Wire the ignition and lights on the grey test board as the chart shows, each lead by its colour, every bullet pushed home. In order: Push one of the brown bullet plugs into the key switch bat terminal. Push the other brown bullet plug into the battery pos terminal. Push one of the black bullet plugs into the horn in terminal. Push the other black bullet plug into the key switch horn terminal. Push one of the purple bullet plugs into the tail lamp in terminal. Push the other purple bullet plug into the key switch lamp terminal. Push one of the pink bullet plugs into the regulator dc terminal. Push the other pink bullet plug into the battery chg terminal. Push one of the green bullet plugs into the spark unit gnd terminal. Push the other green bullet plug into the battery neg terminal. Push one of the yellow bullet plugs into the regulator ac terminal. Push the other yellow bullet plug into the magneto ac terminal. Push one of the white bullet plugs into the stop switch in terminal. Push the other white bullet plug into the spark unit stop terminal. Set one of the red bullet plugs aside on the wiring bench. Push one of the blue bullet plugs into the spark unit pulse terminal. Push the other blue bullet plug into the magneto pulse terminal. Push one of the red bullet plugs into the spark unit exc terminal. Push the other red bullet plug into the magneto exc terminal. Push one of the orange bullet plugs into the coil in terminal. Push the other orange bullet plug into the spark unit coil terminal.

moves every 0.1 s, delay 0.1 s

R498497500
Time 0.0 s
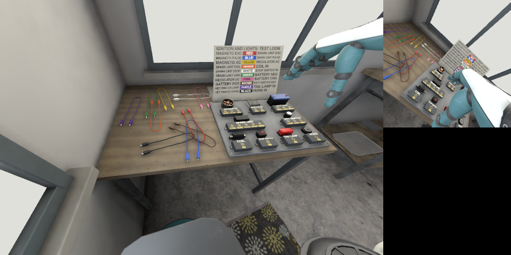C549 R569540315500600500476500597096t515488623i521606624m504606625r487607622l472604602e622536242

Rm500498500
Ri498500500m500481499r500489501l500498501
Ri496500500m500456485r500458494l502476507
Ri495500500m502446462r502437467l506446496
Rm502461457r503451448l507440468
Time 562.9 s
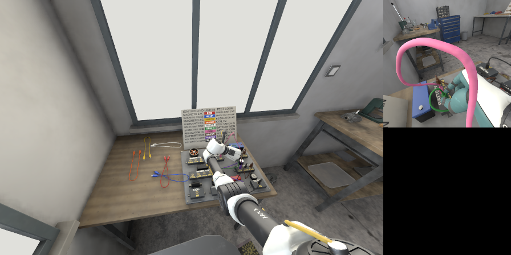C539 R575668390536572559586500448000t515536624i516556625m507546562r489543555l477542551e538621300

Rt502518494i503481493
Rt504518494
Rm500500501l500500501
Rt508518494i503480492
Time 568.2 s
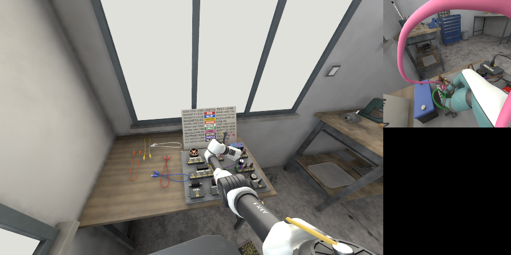C539 R577671393535572559586500449000t512535625i516557627m507545563r490543556l478541551e538617304

R498505497t504520494
R498505498t504520493
hold
hold
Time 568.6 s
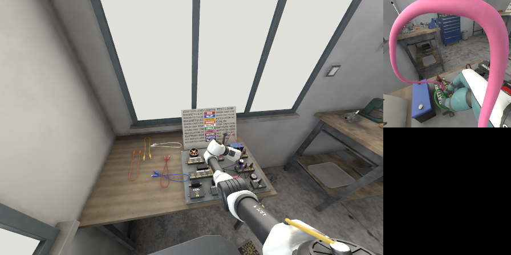C539 R576671391536572560586500449000t513536625i516557627m507545563r490543556l478541551e538619302

hold
R500506501t504526490i505474489
Rt504528489i505473488
R499507501i505472488
hold
R500507501
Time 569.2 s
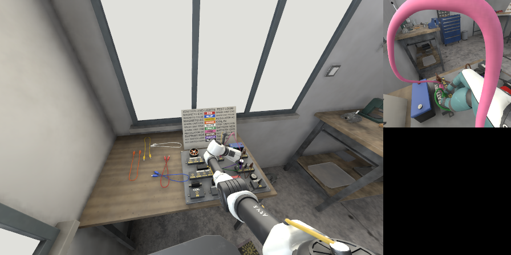C539 R576671391536572560586500449000t514536625i517556627m507545563r490543556l478541551e538619301

R500508501
hold
hold
R500507501
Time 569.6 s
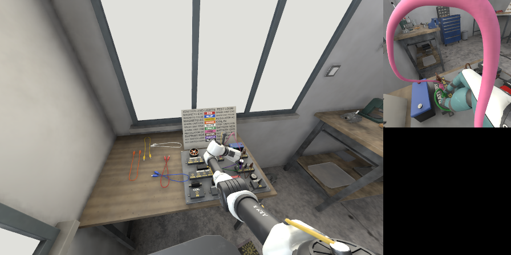C539 R576671391536572560586500449000t514536625i517556627m507545563r490543556l478541551e538619302

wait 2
R500508500t505532486i505469485
Rt505533486i505468484
R499509500t505533485
R499509500
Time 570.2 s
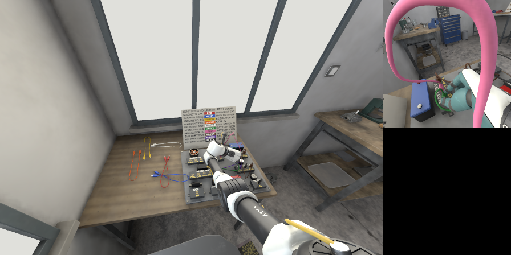C539 R576671391536572560586500449000t514536625i517556627m507545563r490543556l478541551e538619301

R499510499
hold
hold
hold
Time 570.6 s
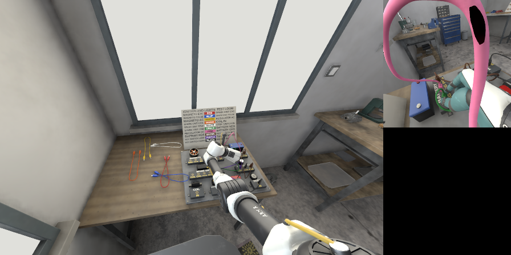C539 R575672391536571560586500449000t514536625i517556627m507545563r490543556l478541551e538620301

hold
R499508501t504531486i505470485
R499507502t504530488i505471487
R499506502t503529488i504472487
R499505502t503528489i504473488
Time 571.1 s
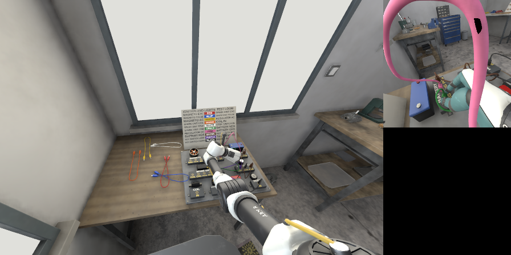C539 R575672391536572560586500449000t514536625i516556627m507545563r490543556l478541551e538620301

R499505502t503527489i504473488
Rt503527490
Rt503526490i503474489
hold
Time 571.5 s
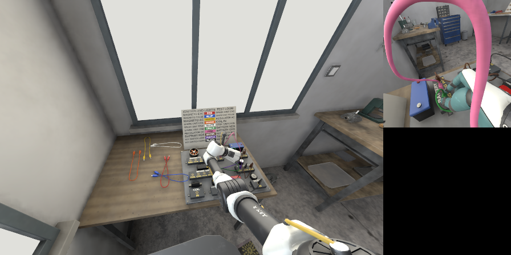C539 R575672391536572560586500449000t514536625i517556627m507545563r490543556l478541551e538619301

hold
R501502503500500500500
hold
hold
hold
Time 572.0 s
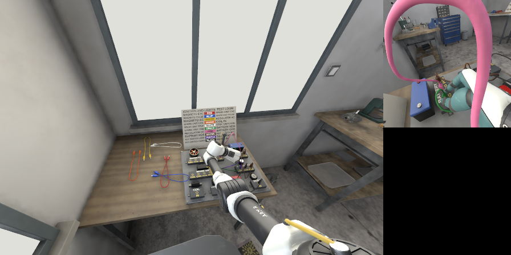C539 R575671391536572560586500449000t513536625i517556627m507545563r490543556l478541551e538620301

hold
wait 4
Rt504523491i503477490
R500504501t503512495i501489495m500499505r500500503l500500503
R499505501t502499498i499502498m499499508r500498508l501498507
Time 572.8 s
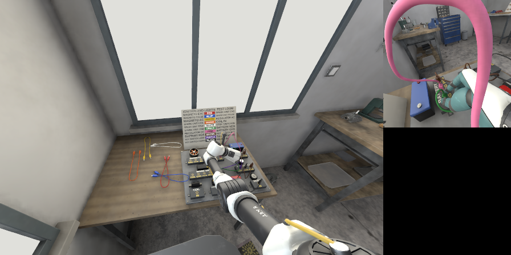C539 R575671391536572560586500449000t513535625i516556627m507545563r490543556l478541551e538620301

Rt502495499i499507499m499499509r500499506
Ri498507499m500499507l500499502
Rt501495500i499507499r500500502l500500502
Ri500503500m500500501r500500502l500500502
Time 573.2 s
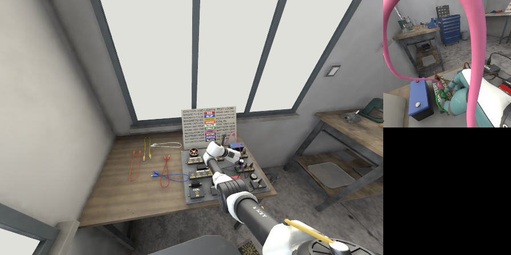C539 R575672390536572560586500449007t515531624i515562625m506543574r490541563l479539557e538620301

Ri500500501l500500503
Rr500499501l500500503
R501501503i500499500r500499501
R501498503t500499501
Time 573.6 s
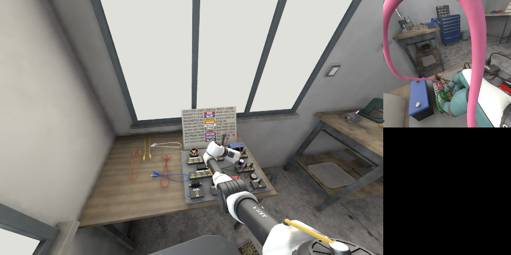C539 R575672390536572560586500449009t515530624i515564626m506544574r490541565l479539560e538620301

R501495503
R501492503l501500500
R501490503t500501500l500500499
R501492503
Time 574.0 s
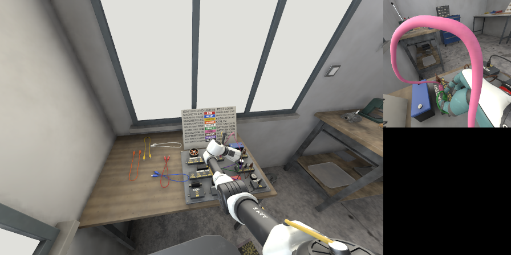C539 R575669391536572560586500449010t515529625i515563625m506544574r490540566l479539561e538620300

R501496503l500500499
Rt500501500
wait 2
R501503503t499506500i500496500
R501504503
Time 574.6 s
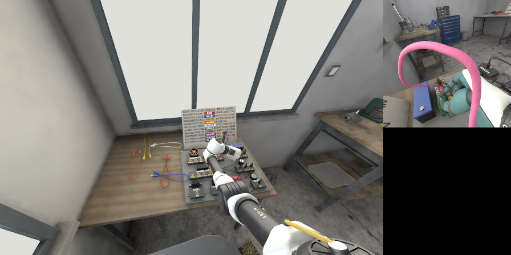C539 R575667391536572560586500449009t515530625i515563625m506544574r490540566l479539560e538621300

R501504503t500506500i500495500
R500504503t501505499i501496499
R500505503t502516494i503485494m500500498r500500498l500500498
R500506502t503526489i505476489m500500497r500500497l501500497
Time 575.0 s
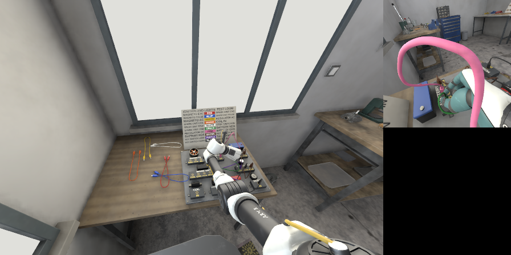C539 R575668391536572560586500449000t515537625i516558625m506544574r490540566l479539560e538620300

R500507502t502522491i503480491m500500497r500500497
R500509501t503524489i505477489m500500497r500500497l501500497
R500511501t501517491i503483491m500500497r500500497
R500513500t500514493i501485493m500500497r500500497l500500498
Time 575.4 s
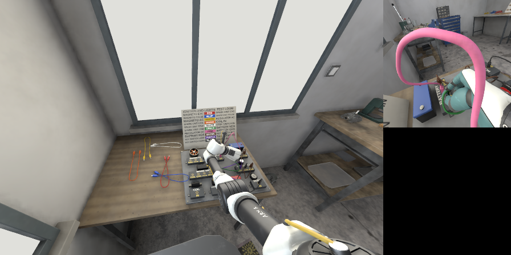C539 R575668391536571560586500449000t517545622i518551623m506544571r490540562l479539557e538620301

R500514500t500511495i502489495m500500497r500500497l500500498
R500509501t498491503i496506502m500500506r500500502l500500502
R500509501t499488504
R500510501t500488504i498503501m500501509
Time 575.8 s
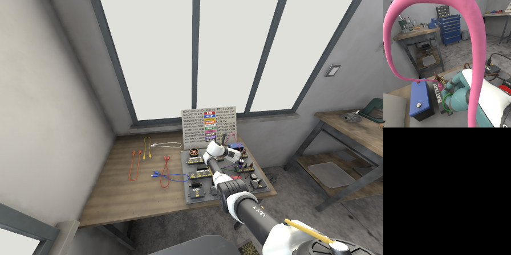C539 R575672390536572560586500449000t515545622i520554624m506543568r490540560l479539555e538620301

Rt498491502i498501500m500501506r500500502l500500502
Ri499500500m500500501r500500502
Rt498499500m500500498r500500502l500500502
Rt499501499r500500502
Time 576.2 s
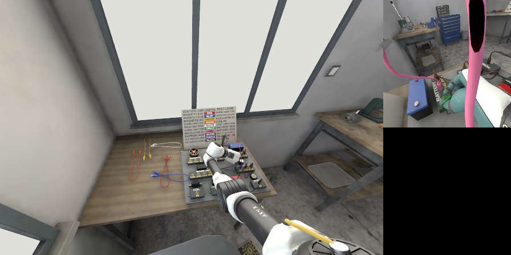C539 R575674390536572560586500449004t515531626i516557625m506544577r490540563l479539558e537620301

Rt499503499
Rt499504499r500500501
Rt499505499
Rt499505499
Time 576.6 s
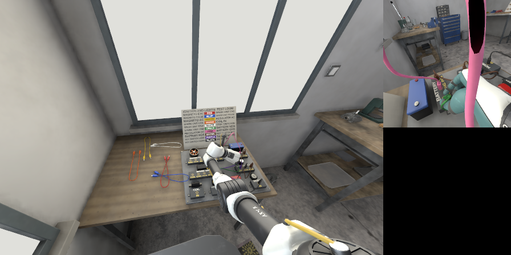C539 R575674390536572560586500449004t515532625i516557625m506544575r490540565l479539559e537620301

R501502503t499505499
R502502504t499506499
hold
R502502505t499506499
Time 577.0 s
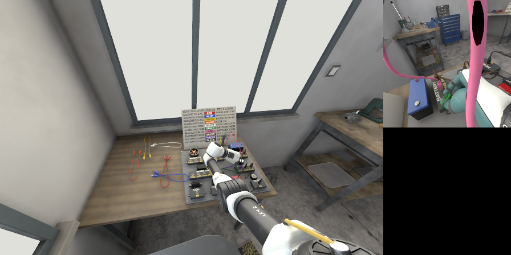C539 R575673390536572560586500449002t515534625i516557625m506544575r490540566l479539559e538619301

R502503505
R502502505i500499500
R502503504t500504498
hold
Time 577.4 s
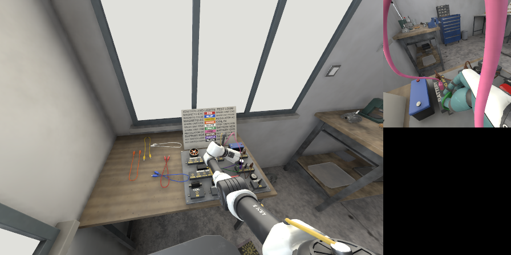C539 R575673391536572560586500449000t515537625i516557625m506544575r490540566l479539559e538618302

hold
R501502503
hold
Rt499502500
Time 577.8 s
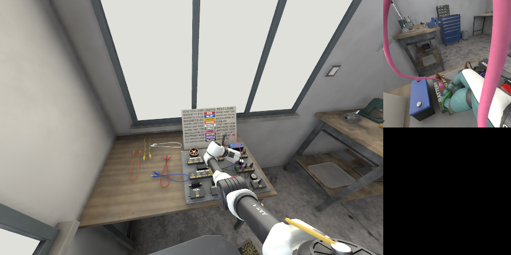C539 R575673391536572560586500449000t515538624i516556625m506544575r490540566l479539559e538618302

hold
Rt499494500i499507500
Rt499493500
Rt499493500i499506500
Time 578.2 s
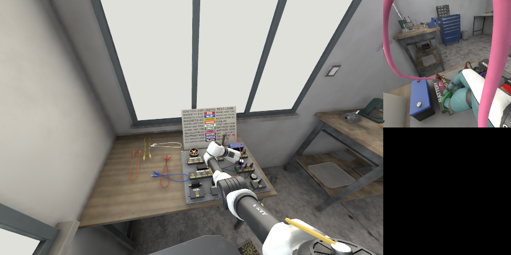C539 R576673391536572560586500449000t515536624i516558625m506544575r490540566l479539559e538618302

Rt500495500
hold
Rt501500500
hold
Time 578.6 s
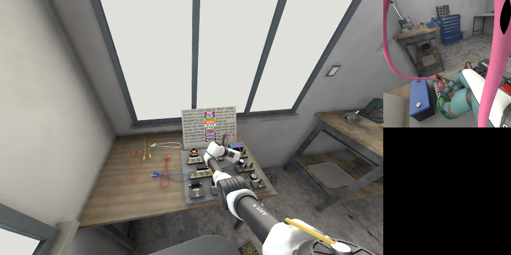C539 R576673391536572560586500449010t514529624i515563625m506544575r490540566l479539559e538618302

R500502503
R500501502
hold
R500501502
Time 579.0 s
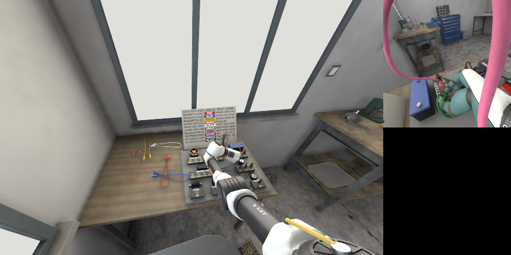C539 R575673391536572560586500449010t515529624i515563625m506544575r490540566l479539559e538618302

hold
R500502502
hold
hold
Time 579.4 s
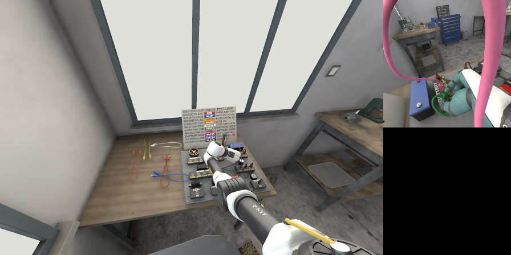C539 R575673391536572560586500449009t515529624i515563625m506544575r490540566l479539559e538619302

hold
Rt500501500i500499500
R501499502t500505500i501495500
R501497501
